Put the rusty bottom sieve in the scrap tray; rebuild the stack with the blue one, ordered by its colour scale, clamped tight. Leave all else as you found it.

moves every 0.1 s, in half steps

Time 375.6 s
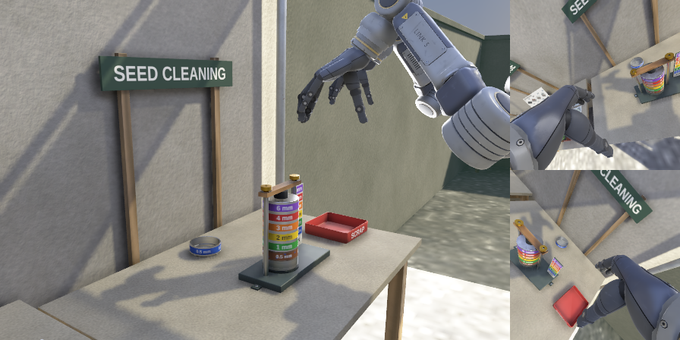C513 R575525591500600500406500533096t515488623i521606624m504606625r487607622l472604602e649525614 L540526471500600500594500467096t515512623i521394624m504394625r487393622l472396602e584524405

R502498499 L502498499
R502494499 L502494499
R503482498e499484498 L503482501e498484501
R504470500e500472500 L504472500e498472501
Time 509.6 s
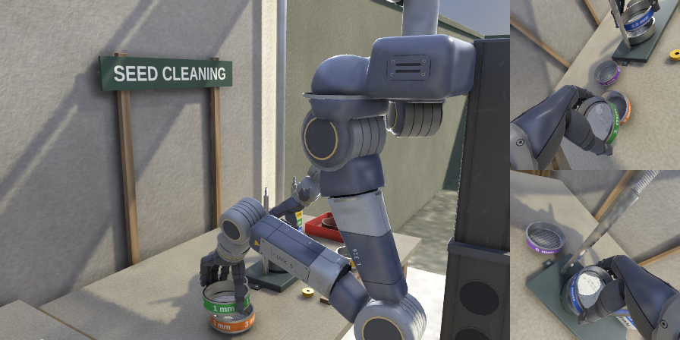C513 R518622541500600500406500534096t515491624i522606624m504603625r487599622l472597606e596534578 L486621465500600500543500410096t515510623i521397625m504400626r488403622l473404607e552599398

hold
R502498499
hold
Rt499544501i498472505r502493501
hold
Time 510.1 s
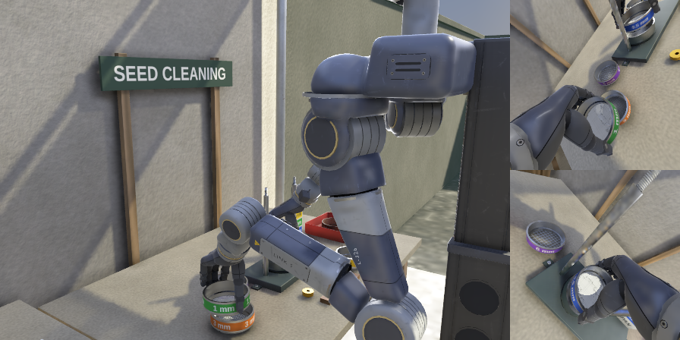C513 R518622541500600500406500534096t514491624i522606624m504603625r487599622l472597606e595534578 L486621465500600500543500410096t515510623i521397625m504400626r488403622l473404607e552598398

R500498500
hold
hold
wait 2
R498498497 B500499500
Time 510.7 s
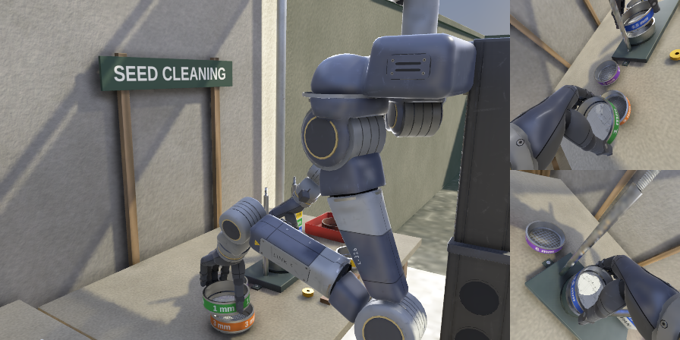C513 R518622541500600500406500534096t514491624i522606624m504602625r487599622l472597606e595534578 L486621465500600500543500410096t515510623i521397625m504400626r488403622l473404607e552598398

R496498493t501544502 B499497500
R494498492 Lt498464502 B499495500
R494498492 B498494500
R492498491 B498493500
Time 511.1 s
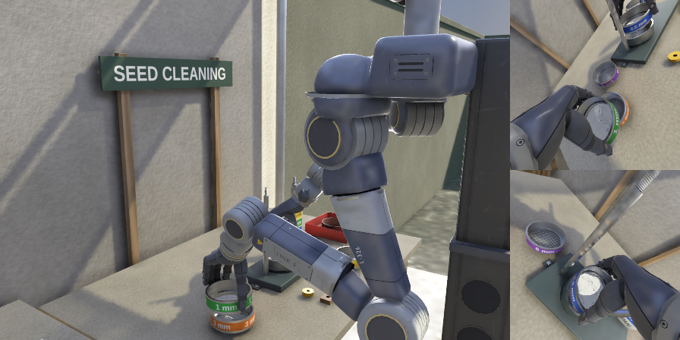C513 R518622541500600500406500534096t514490624i522605624m504602626r487599622l472597606e595534580 L488621466500600500543500410096t515510623i521397625m504400626r488403622l473404607e554598399

R489498488 B498492500
R487498485 B498491500
R484500484 B497490500
R484500484 B497489500
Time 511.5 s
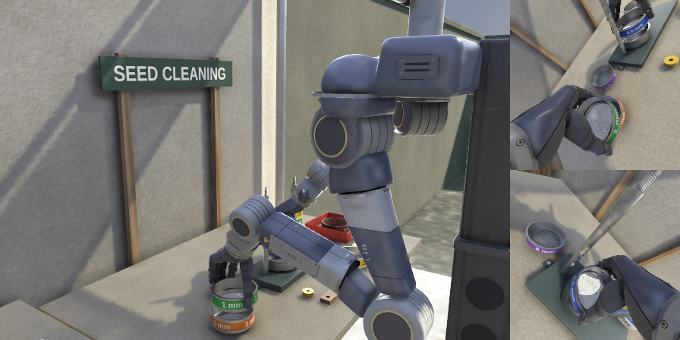C513 R518622541500600500406500534096t514490624i522605624m504602626r487599622l472597606e594536582 L490622469500600500543500410096t515510623i521397625m504400626r488403622l473404607e557598402

R483498482 B496488500
R480498482 B496487500
R479498480e466504496 B496486500
R478498479 B496486499
